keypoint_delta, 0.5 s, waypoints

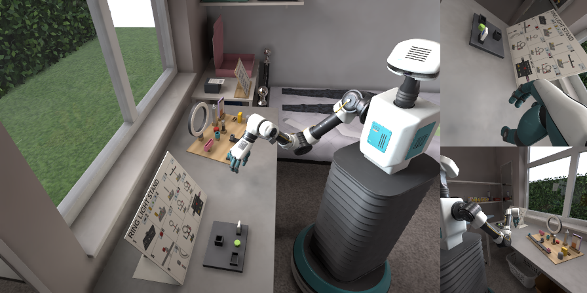R 53 893 954, -11 99 5, -68 -4 -73, 44, tips 15 18 124, 24 76 125, 6 77 125, -10 40 66, -21 39 60. Base. Camera 1002, -3 63 78, 100 4 0

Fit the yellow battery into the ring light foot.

R499385500503499504497499497t500500500i500500500m500500500r500500500l500500500 B500500500
